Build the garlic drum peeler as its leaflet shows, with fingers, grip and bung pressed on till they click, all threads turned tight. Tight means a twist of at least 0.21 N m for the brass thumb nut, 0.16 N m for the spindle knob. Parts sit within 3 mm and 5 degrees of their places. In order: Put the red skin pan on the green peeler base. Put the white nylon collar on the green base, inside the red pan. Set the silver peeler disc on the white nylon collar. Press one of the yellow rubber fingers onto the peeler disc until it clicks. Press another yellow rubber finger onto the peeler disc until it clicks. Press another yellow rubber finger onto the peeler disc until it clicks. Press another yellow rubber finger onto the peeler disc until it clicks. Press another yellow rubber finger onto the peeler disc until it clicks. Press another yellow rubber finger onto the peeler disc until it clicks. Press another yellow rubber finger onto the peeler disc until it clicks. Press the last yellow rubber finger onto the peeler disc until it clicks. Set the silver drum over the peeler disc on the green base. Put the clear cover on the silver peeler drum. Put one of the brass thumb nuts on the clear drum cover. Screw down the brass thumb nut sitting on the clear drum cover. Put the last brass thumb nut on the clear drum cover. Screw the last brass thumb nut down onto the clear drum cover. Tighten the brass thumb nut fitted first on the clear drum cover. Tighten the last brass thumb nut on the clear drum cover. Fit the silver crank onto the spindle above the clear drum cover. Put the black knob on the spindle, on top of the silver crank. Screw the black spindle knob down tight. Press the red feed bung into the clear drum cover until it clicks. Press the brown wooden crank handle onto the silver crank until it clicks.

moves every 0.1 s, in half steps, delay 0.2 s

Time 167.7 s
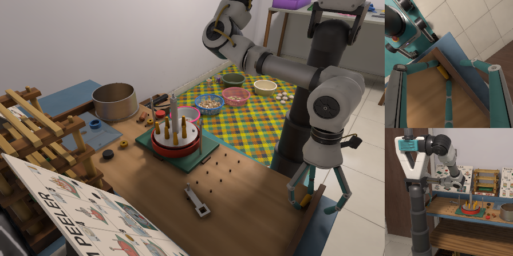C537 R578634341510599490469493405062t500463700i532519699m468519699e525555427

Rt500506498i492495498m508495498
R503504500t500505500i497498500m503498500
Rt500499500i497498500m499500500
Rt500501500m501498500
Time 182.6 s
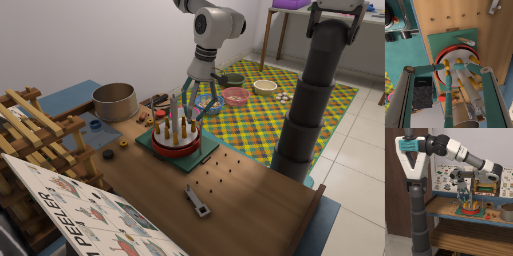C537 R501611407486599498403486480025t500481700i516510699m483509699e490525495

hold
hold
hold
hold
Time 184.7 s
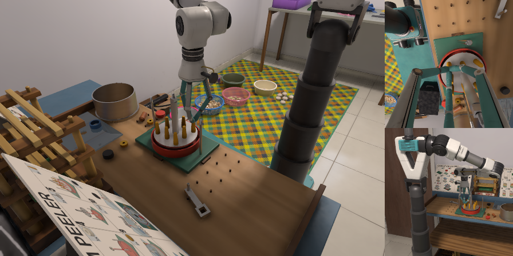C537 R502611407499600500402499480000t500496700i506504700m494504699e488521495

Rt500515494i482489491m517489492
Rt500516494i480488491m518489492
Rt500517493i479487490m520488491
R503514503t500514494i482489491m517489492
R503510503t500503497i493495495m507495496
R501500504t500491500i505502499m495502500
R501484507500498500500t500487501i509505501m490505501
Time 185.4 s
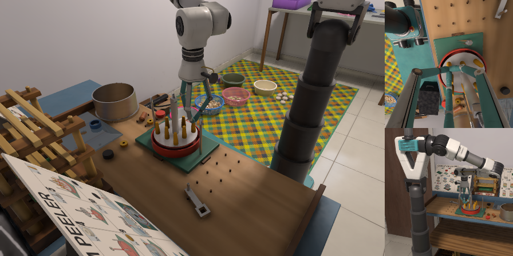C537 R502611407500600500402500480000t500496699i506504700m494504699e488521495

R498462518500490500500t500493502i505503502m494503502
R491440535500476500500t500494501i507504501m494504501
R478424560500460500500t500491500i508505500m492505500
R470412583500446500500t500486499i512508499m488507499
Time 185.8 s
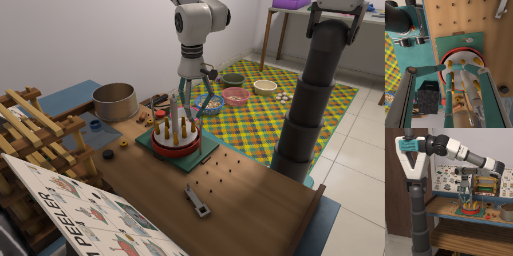C537 R501608409500600500403500477016t500485700i513507700m487507700e487520496

R462408601500436500500t500484500i514508500m486508500
R456408610500432500500t500484500i515508500m485508500
R445422606501430499500t500484500i515508500m485508500
R428448597501430499500t500484500i515509500m485509500
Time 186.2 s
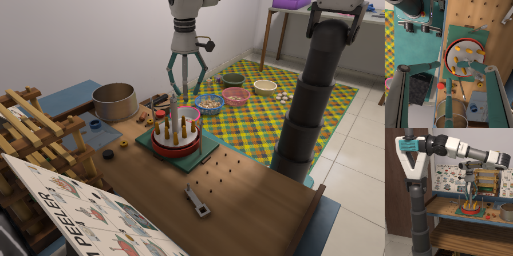C537 R496594422499600500414499449052t500467700i528516700m472516700e487505509

R405480583501430499500t500484500i515509500m485509500
R383512570501432499500t500484500i515509500m485509500
R368534562500434500500t500484500i514508500m485508500
R361546561500434500500t500484500i514508500m486508500
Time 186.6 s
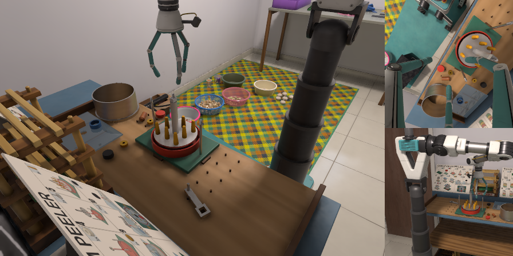C537 R483586438500600500440500420097t500445700i548527700m452528700e492486523

R358550560500434500500t500484500i514508500m486508500
R357550559501434501500t500484500i515509500m486508500
R358550558500434503500t500484499i514509499m486509499
R358550558500434503500t500485499i514508499m486508499
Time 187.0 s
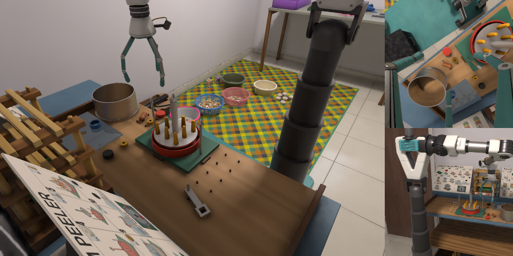C537 R460593448501600500474500404142t500422700i567539700m433539700e493483525

R362548556500434503500t500490500
R370546555500438503500i504502500m496502500
R390538545500446503500e482540462
R417528534500460503500e482530465
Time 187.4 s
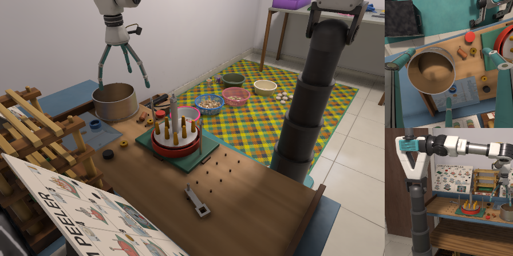C537 R436601457501600500510500401175t500404699i584548699m417548699e491489521

R449518521500474503500
hold
R494502505
hold
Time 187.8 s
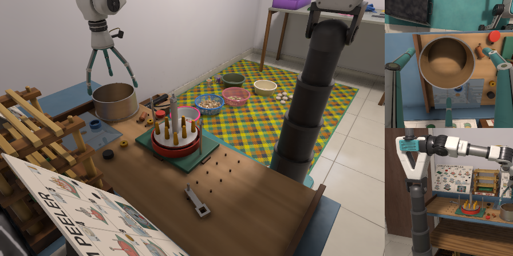C537 R422606463501600500532499405175t500403700i584548699m417548699e488494516

hold
hold
hold
hold
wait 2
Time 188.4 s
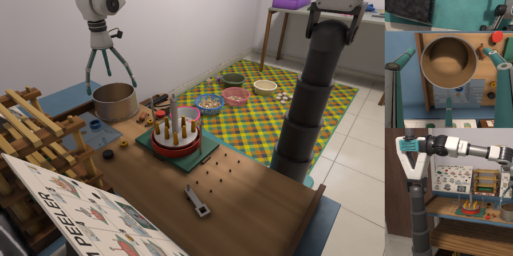C537 R422606463500600500533500406175t500403700i584548699m417548699e488495515

hold
R504506499
R504516499
R504532499
R504544499
R503550500
R504546499
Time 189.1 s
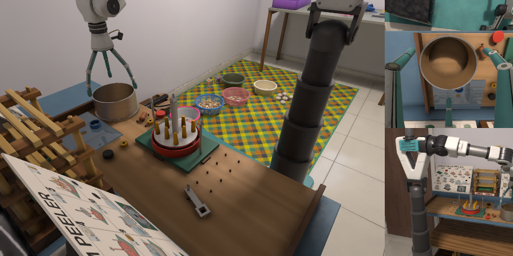C537 R422608463500600500533500406175t500403700i584548699m417548699e487496515

R504534502
R503522500t500503500i497498500m503498500
R503512500501498501500t500509500i492496500m508495500
Rt500511500i489494500m511494500
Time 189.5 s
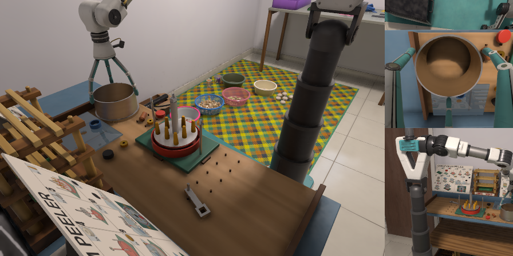C537 R422616463501600500533500406175t500403700i584548699m417548699e487499512

Rt500505500i495497500m501500500
R503500500500500500500t500512504i484490505m519489506
Rt500527506i465479507m539478507
Rt500539506i449470505m554469504
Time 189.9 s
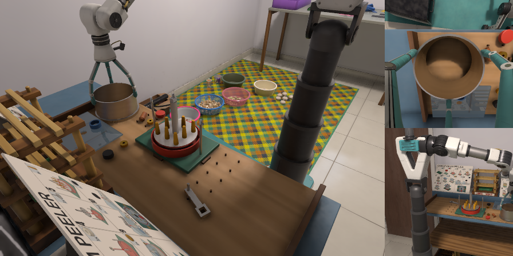C537 R422617463500600500534500406168t500410699i577545698m421546698e487500512

hold
Rt500538505i450472504m552469504
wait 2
R504496499
R504486499
R506470497
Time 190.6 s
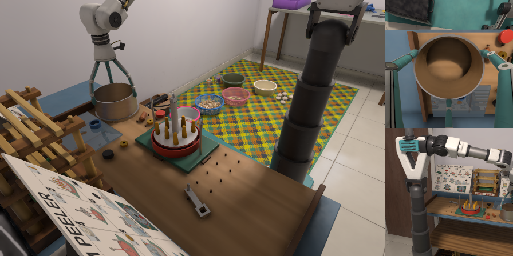C537 R422617463500600500533500406164t500412700i576544700m423545700e487500512

R507448496
R518424490
R529402479i449472504
R544380468
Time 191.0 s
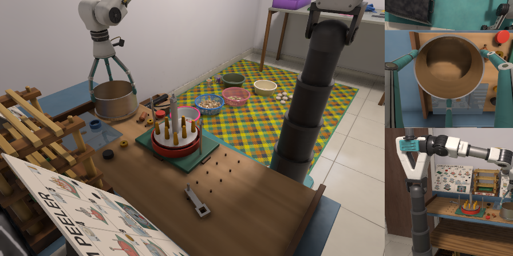C537 R422612463500600500534500406164t500412700i576544700m423545700e487498513

R555366459
R563358454
R565356450
R571364444
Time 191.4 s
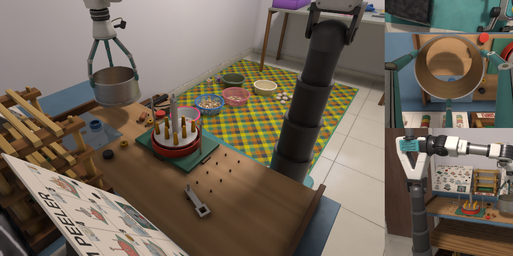C537 R429593457500600500533500406164t500412700i576545700m423545700e489490519

R577376436
R590398424
R602418413
R611434405
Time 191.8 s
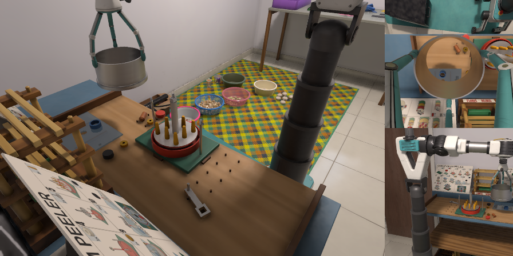C537 R440572448500600500533500406164t500413700i576545700m423545700e491483523

R616446399
R619458396i448473504e471530450
R620474395e468534440
R622492396
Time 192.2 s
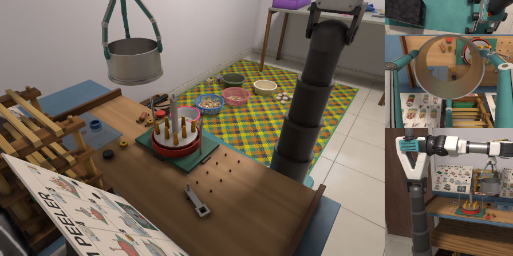C537 R457561433500600500533500406164t500413700i576545700m423545700e489485520

R619510399
R607530409
R590548424
R564576448t499536505i449472504m553470504
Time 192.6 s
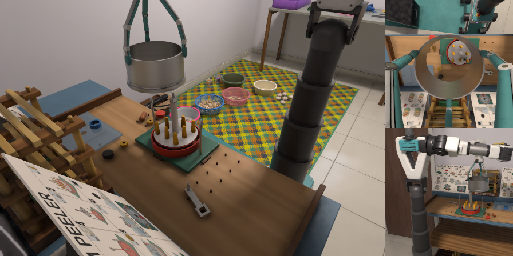C537 R477560415500600500533500406164t500413700i575545700m422545699e483492508

R540598470
R521620487
R509630498
R506632500
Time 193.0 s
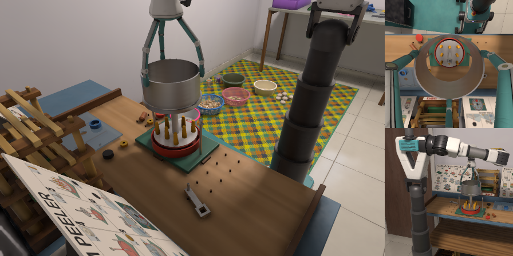C537 R486572407500600501533501406164t500413700i576545700m422545699e481502498

R504624502e511534501
R504598502e508524500
R503570500
R503538500
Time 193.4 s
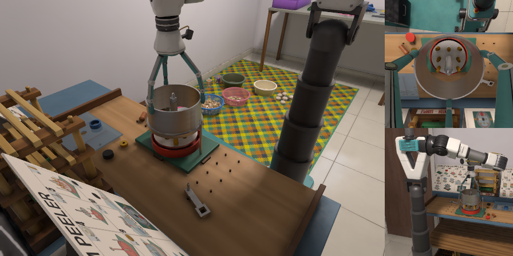C537 R487594406501600501533500406164t500413700i576545700m422545699e483510497

hold
R503504500
Rt499536505i448473504m553470504
hold
